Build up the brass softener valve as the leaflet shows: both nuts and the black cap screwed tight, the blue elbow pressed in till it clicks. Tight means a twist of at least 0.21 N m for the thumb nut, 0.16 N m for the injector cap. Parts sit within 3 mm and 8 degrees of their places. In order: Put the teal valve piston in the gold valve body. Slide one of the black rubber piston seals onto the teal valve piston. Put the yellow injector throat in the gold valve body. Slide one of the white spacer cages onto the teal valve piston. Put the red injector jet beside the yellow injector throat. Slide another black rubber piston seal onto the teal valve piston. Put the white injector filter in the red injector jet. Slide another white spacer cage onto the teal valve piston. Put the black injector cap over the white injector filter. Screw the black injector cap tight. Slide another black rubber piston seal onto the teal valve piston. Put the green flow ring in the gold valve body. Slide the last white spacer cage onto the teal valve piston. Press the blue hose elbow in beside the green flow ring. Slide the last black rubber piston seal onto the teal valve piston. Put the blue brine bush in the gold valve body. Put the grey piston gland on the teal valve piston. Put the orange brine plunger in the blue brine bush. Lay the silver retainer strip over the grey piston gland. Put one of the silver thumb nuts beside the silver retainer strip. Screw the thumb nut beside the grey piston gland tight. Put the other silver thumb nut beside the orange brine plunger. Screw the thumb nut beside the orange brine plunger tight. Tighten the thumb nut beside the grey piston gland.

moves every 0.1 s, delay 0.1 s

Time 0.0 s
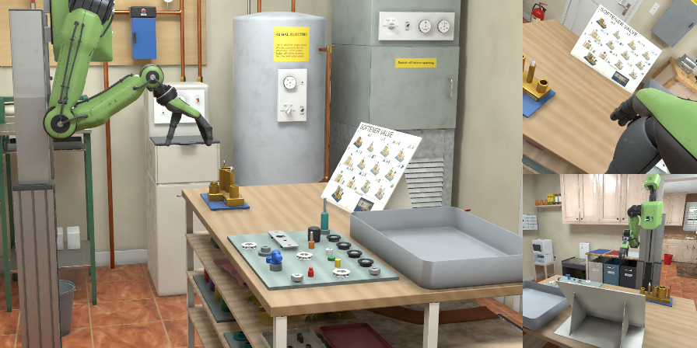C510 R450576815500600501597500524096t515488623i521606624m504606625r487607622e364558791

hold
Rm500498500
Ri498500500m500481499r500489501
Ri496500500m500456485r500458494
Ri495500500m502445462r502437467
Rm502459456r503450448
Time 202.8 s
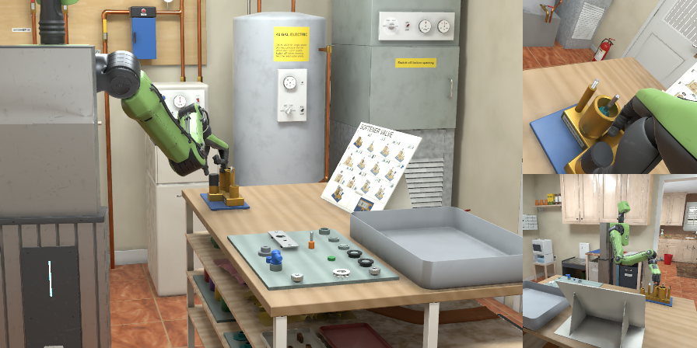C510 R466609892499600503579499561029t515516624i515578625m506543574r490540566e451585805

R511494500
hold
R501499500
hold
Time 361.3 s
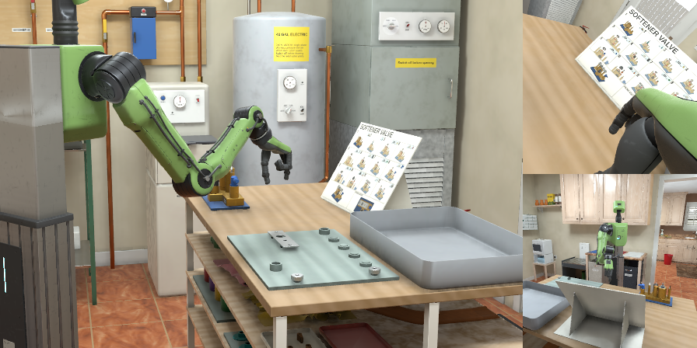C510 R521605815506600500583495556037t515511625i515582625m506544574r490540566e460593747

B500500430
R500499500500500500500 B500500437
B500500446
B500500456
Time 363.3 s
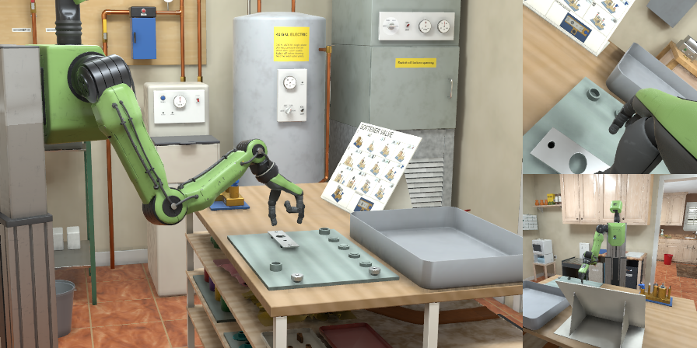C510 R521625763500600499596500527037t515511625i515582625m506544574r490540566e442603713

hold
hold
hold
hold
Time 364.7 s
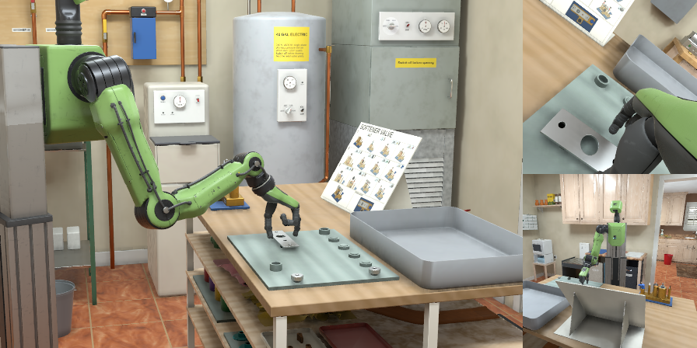C510 R520632762500600499596501528037t515511625i515582625m506544574r490540566e440604712

R500507500500499500500
R500503500
R500501500500500500500
hold
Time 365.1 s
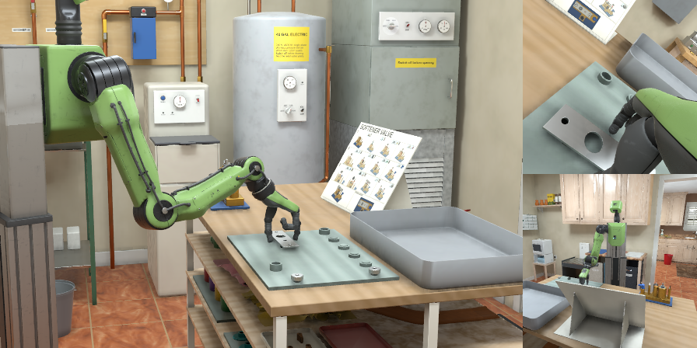C510 R520634762500600499596501529037t515511625i515582625m506544574r490540566e440604711

Rt500506500i500495500
hold
Ri500495500
Rt500504500i500495500
Rt500504500i500495500
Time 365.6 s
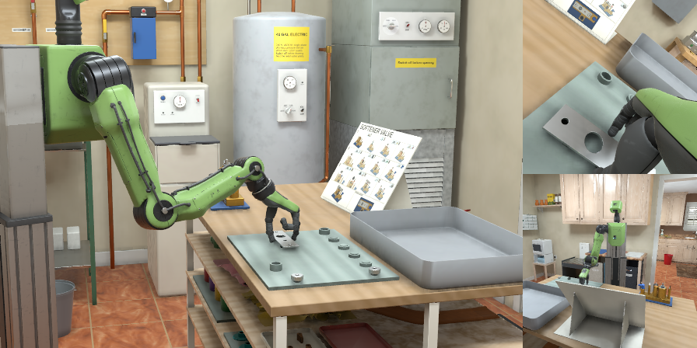C510 R520634762500600499596501528028t515517625i515576625m506544574r490540566e440604712

Rt500500499i500495500
Ri500495500
Rt500505499
Rt501512499i501491499m500500497r500501498
Rt501517498i502488497r500500497
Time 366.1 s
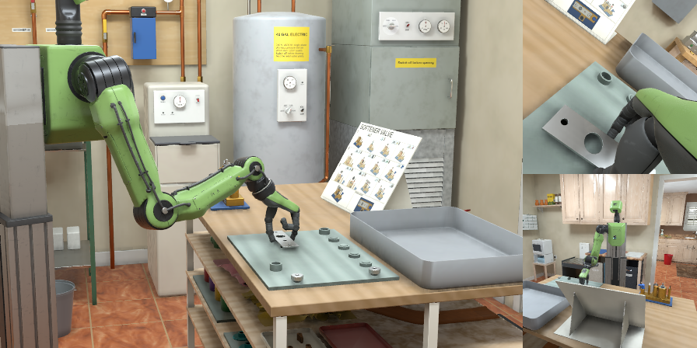C510 R520634762500600499596501528025t515517624i515573626m506544573r490540565e440604712

Ri502487497m500500497r500500497
Rt500516497i501485496m500500497r500500497
Ri501485497m500500497r500500497
Rm500500497r500500497
hold
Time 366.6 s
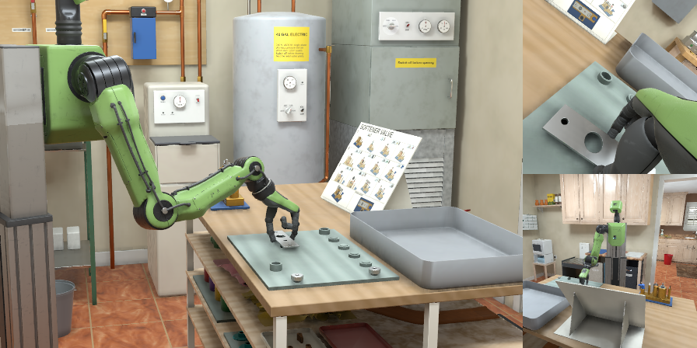C510 R520634762500600499596501528024t515519624i515572625m506544569r490540561e440604712

R500497500t501516497m500500497r500501497
R500490500
R502484498500502500500
R506481493500505500500m500501497r500501498
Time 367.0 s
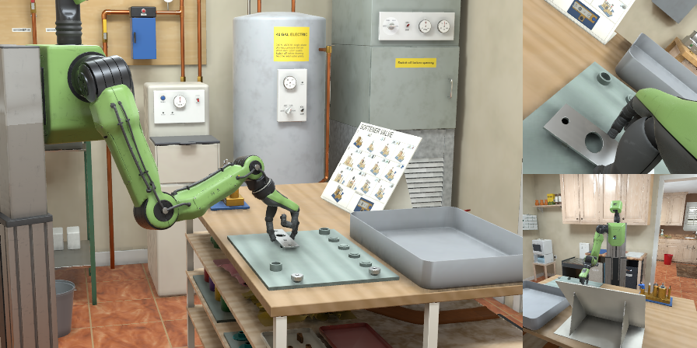C510 R520631762500600499596501528024t515519624i515573625m506544566r490541557e441603712

R513480485499509500500
R522478476499513500500
R527478469498516501500
R528477466498518501500
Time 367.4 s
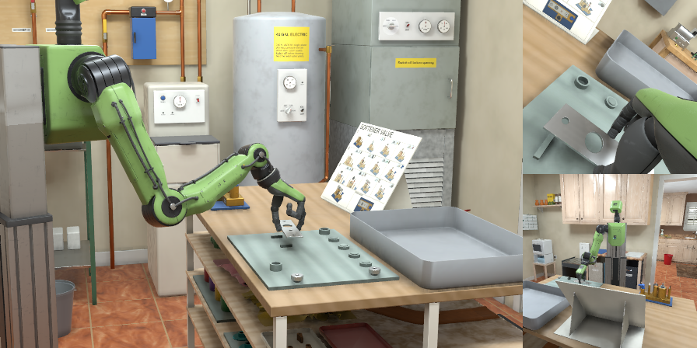C510 R526623754499600498599501513025t515519624i515573625m506545563r490542556e450599708

R527477466499518500500
R526476465499518499500
R524476464499518499500
R523476464499518499500
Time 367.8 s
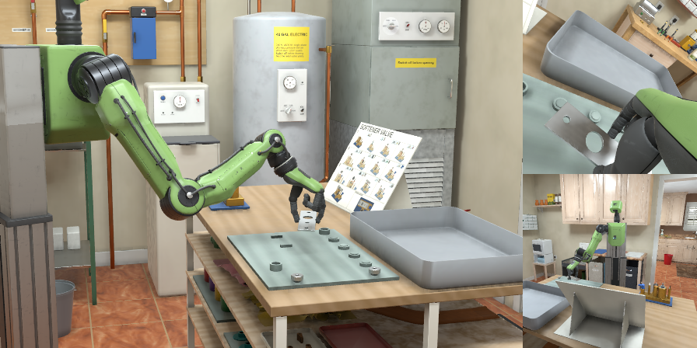C510 R538614740498600497599501486025t515519624i515573625m506545563r490542556e461592702

R523476464499518499500
R522475463499518499500
R520475463499518499500
R517476464499517499500
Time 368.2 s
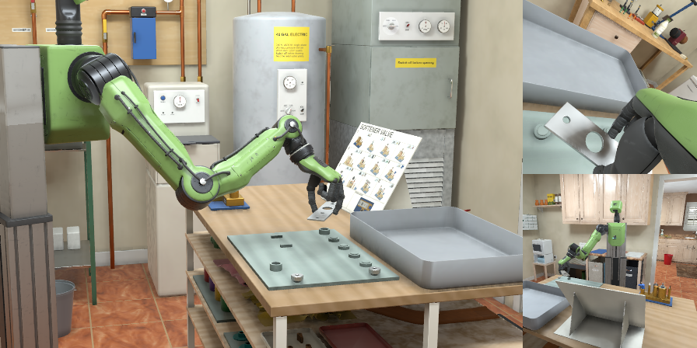C510 R548604724499600497592500460025t515519624i515573625m506545563r490542556e470584697

R514478468499515499500
R511482474500512499500
R507489482500508499500
R502495492
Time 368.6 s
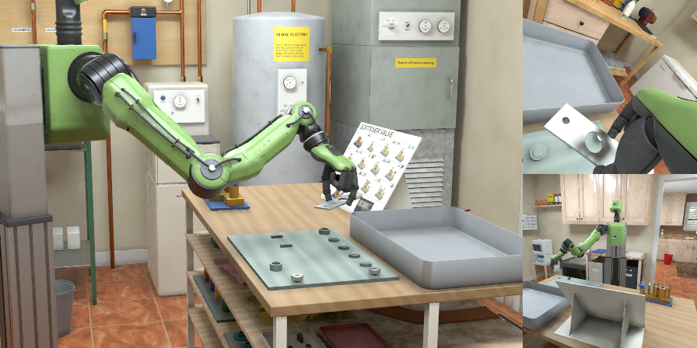C510 R554596712499600497582499442025t515519624i515573625m506545563r490542556e474577694

hold
hold
hold
hold
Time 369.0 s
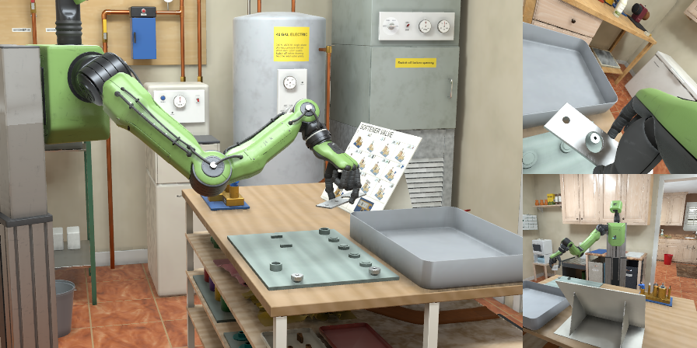C510 R554595711499600497581498441025t515519624i515573625m506545563r490542556e474577694

hold
B500500504
B500500511
B500500520
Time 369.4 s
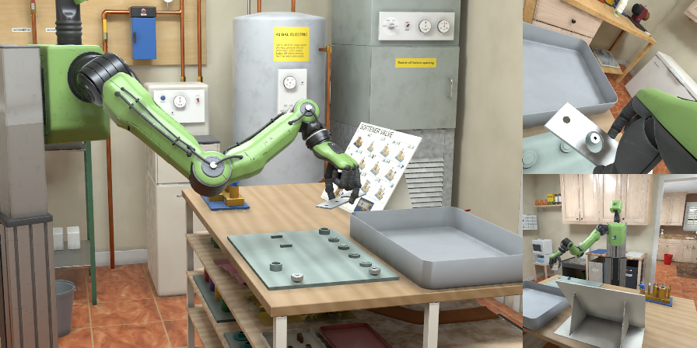C510 R554595712499600497581498442025t515519624i515573625m506545563r490542556e475577695

B500500528
B500500536
R500499501 B500500543
B500500550
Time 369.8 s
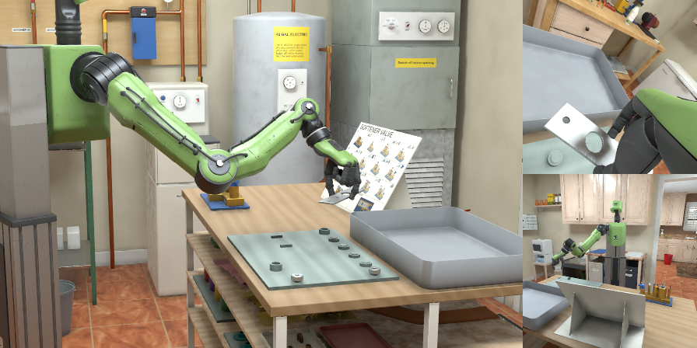C510 R556595729500600497586498449025t515519624i515573625m506545563r490542556e479577706

R499499501 B500500557
B500500563
R499499501 B500500568
B500500572
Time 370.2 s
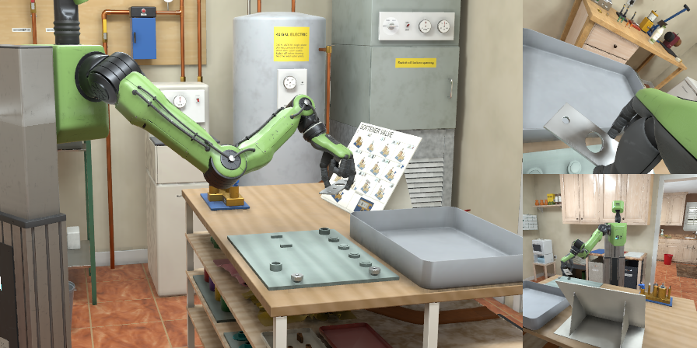C510 R554595761500600497594499465025t515519624i515573625m506545563r490542556e483577726

B500500577
B500500580
R499498501 B500500582
B500500584
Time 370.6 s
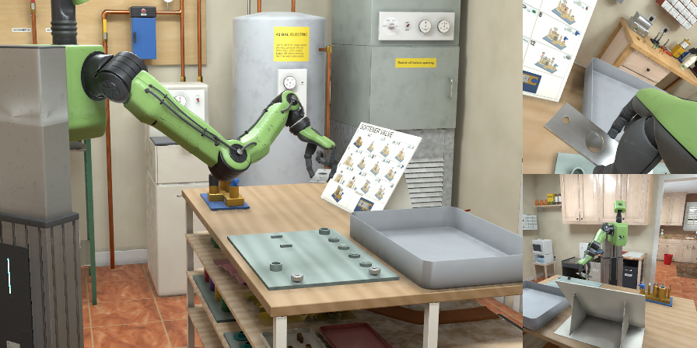C510 R544595802501600497599499487025t515519624i515573625m506545563r490542556e483577752

B500500585
B500500584
B500500584
B500500582
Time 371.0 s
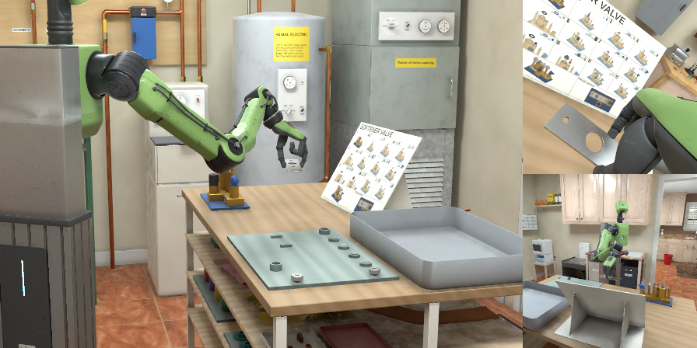C510 R523595842502600497599499513025t515519624i515573625m506545563r490542556e476577779

B500500580
B500500576
B500500572
B500500567
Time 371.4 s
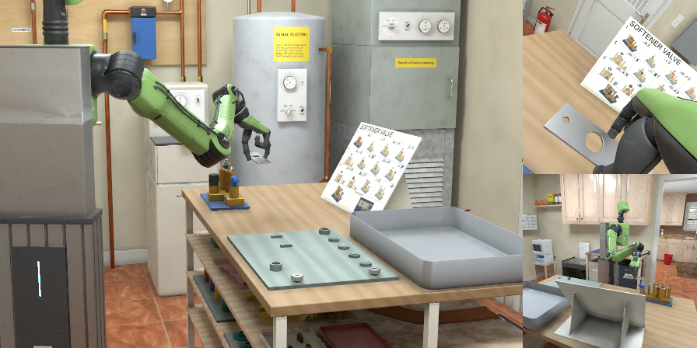C510 R495595875502600498594499535025t515519624i515573625m506545563r490542556e464577801

R500499500 B500500562
B500500556
B500500549
R500499499 B500500541
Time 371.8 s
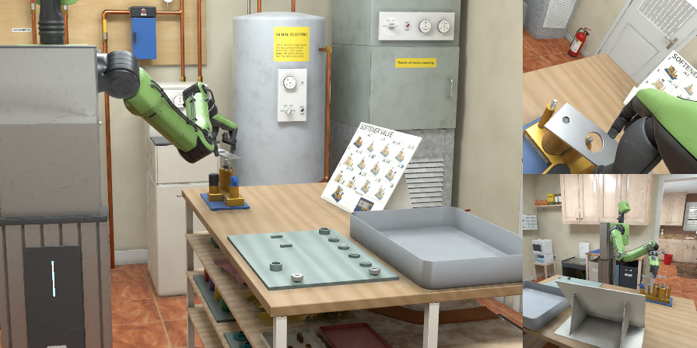C510 R471595892503600498587499550025t515519624i515573625m506545563r490542556e455577813

B500500534
B500500527
R500499500 B500500519
B500500510
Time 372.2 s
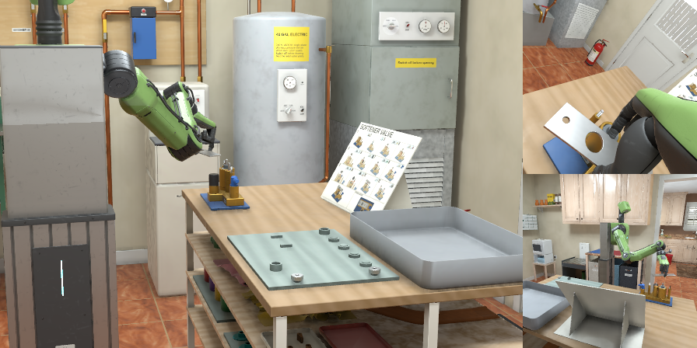C510 R454595902503600498581498559025t515519624i515573625m506545563r490542556e446577821

R501499499
hold
hold
R499499500
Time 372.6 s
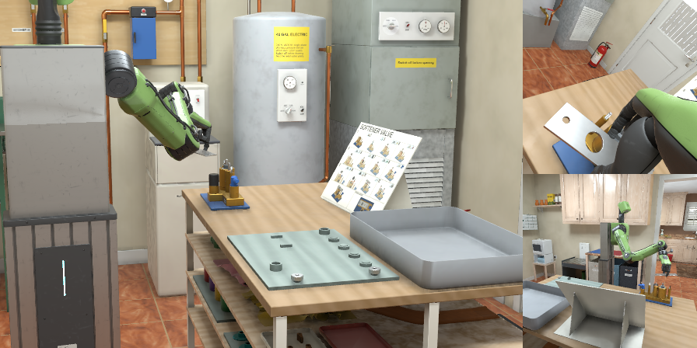C510 R452595903503600498580498560025t515519624i515573625m506545563r490542556e445577822

hold
Rt502515497i502484496r500501500
hold
hold
R510499500500504500500
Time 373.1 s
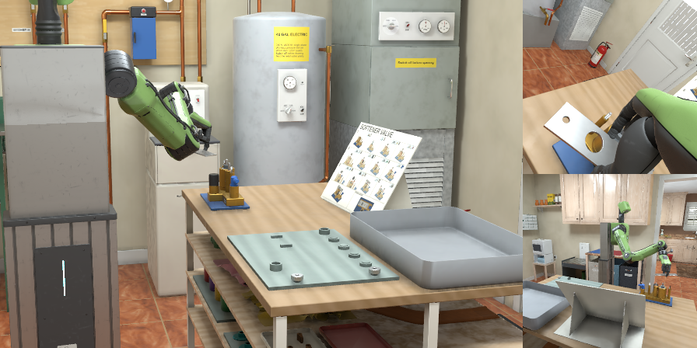C510 R452595903503600498580498560025t516519624i515572625m506545563r490543556e445577822

R521499501500508500500
R531499501500513500500
R538499500500515500500
R540502499500516500500
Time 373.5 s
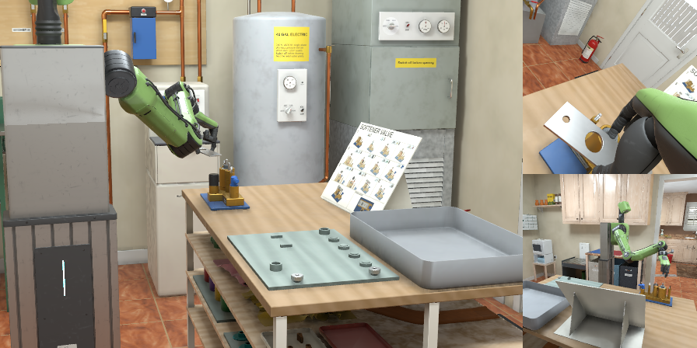C510 R461595904503600498588499548025t516519624i515572625m506545563r490543556e449573824

R538506498500516501500
R529511497500513501500
R518513497501508500500
R508509498501504500500
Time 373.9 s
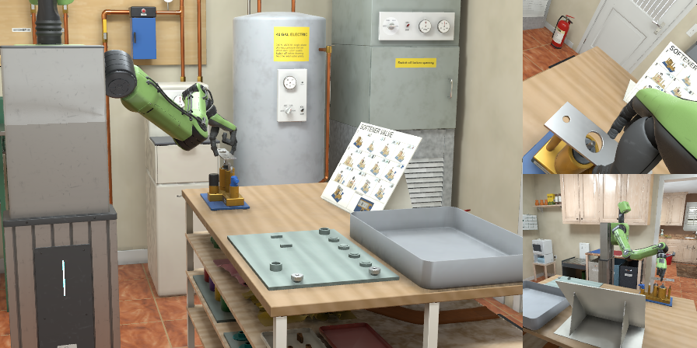C510 R476599903501600497596500530025t516519624i515572625m506545563r490543556e451570824

hold
hold
hold
hold
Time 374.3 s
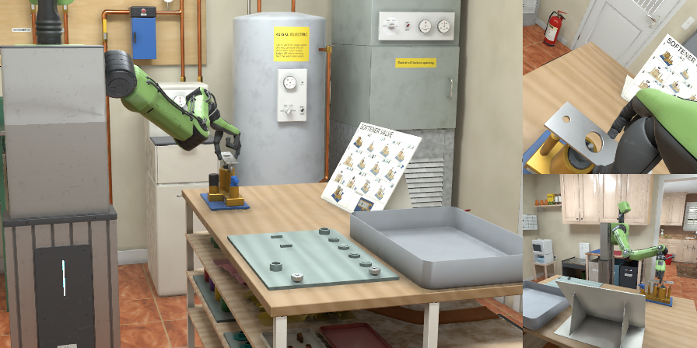C510 R477601903501600498596500527025t516519624i515572625m506545563r490543556e451570824

hold
hold
R498499499
Rt500516498
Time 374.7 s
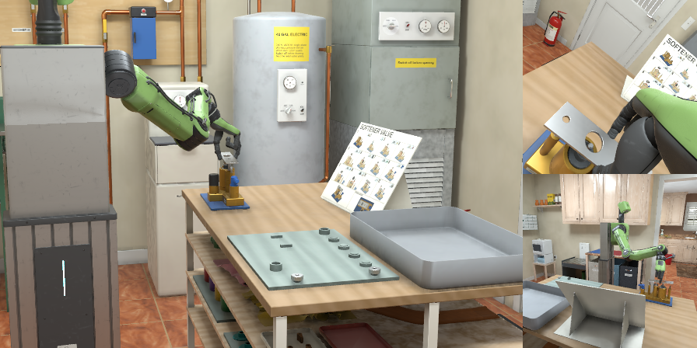C510 R477601903501600498596500527025t516519624i515572625m506545563r490543556e451570824

R499499500
hold
hold
R500499500499501501500
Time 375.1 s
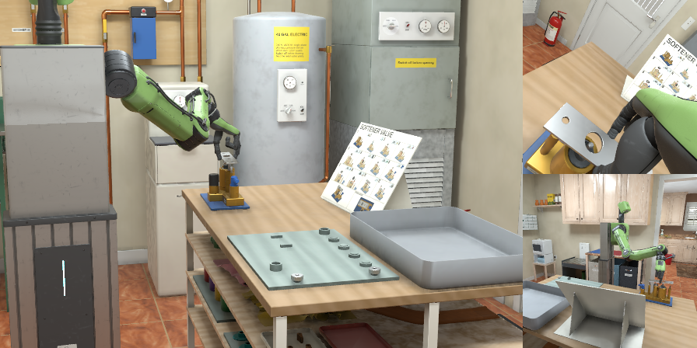C510 R477601903501600498596500527025t515518625i515572625m506545563r490543556e451570824

R501500500
R501501500
R500502499
R500504499
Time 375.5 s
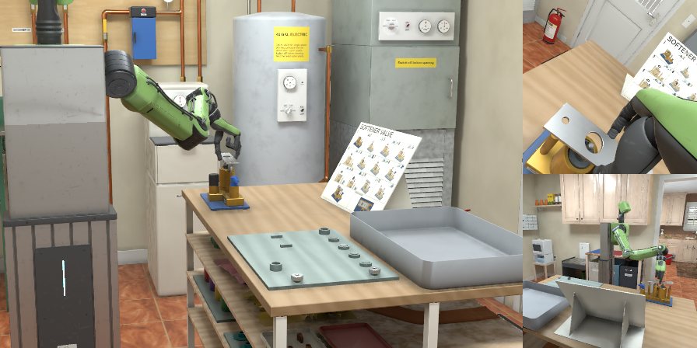C510 R477601903500600497596501527025t515518625i515572625m506545563r490543556e451570825

R500505500
R499505500
R499505499
R500505499
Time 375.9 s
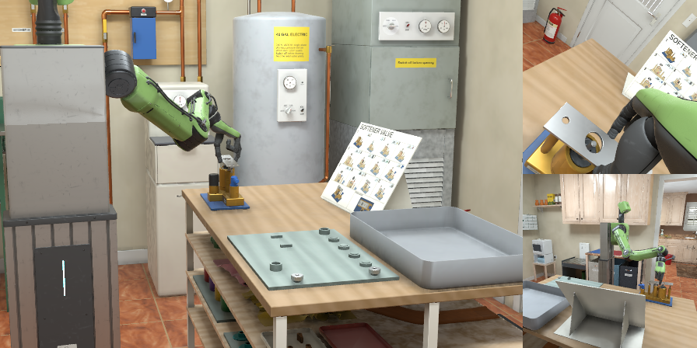C510 R477604903500600497596501527025t515518625i515572625m506545563r490543556e451571824

R500505500
R500505500
R500506499
R500506499
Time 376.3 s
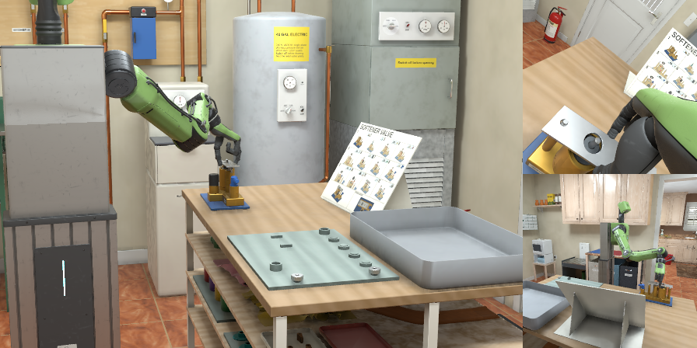C510 R477606903500600497596501527025t515518625i515572625m506545563r490543556e450571824

R499505500501500500500
R499505500
R500506500
R500503500
